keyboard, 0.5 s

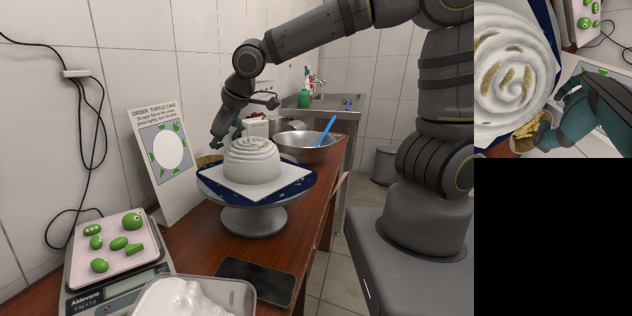R -25 180 607, 13 72 69, -81 48 -34, 23, tips 13 15 91, 14 64 92, 5 38 52. Base. Camera 1182, -1 35 94, 100 3 0

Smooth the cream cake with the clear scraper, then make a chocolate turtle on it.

> a15 f4 s50 i8 q36 l6 x15 thumb 0 -3 1 index -1 2 1
